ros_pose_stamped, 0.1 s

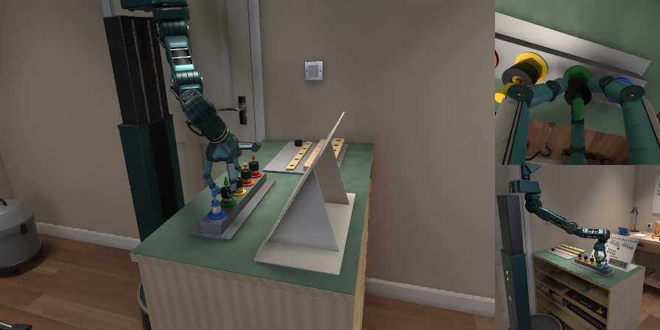R 455 -360 949, 0 0 -100, -17 -98 0, 31, tips 0 -23 153, 20 12 153, -21 12 153. Base. Camera 905 -1141 1332, -41 85 -33, 91 42 -7
pose: {position: {x: 0.4553, y: -0.3604, z: 0.9491}, orientation: {x: -0.996, y: 0.088, z: -0.002, w: 0.001}}
gripper: {position: 0.0306}
thumb: {thumb_x: 0.0000, thumb_y: -0.0227, thumb_z: 0.1528}
index: {index_x: 0.0202, index_y: 0.0117, index_z: 0.1532}
middle: {middle_x: -0.0214, middle_y: 0.0124, middle_z: 0.1532}
base: {forward: 0.0000, left: 0.0000, turn_left: 0.000}

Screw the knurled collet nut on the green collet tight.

pose: {position: {x: 0.4547, y: -0.3614, z: 0.9480}, orientation: {x: -0.991, y: 0.135, z: -0.002, w: 0.001}}
gripper: {position: 0.0128}
thumb: {thumb_x: 0.0000, thumb_y: -0.0017, thumb_z: 0.1408}
index: {index_x: -0.0078, index_y: -0.0043, index_z: 0.1342}
middle: {middle_x: 0.0076, middle_y: -0.0046, middle_z: 0.1342}
